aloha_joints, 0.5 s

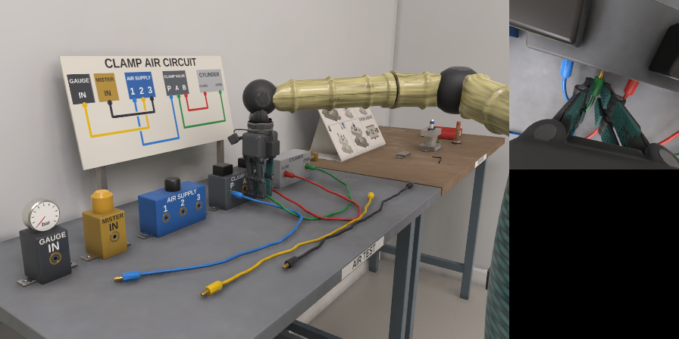R joints 102 42 80 94 98 87 45, 804 -190 48, 1 0 -100, 12 -99 0, 14. Torso joints 518. Camera 52 607 377, 67 -70 -25, -72 -69 0
[1.779, 0.731, 1.398, 1.646, 1.712, 1.521, 0.781, 0.13, 0.518]

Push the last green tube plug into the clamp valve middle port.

[1.774, 0.694, 1.393, 1.572, 1.715, 1.521, 0.744, 0.00, 0.518]
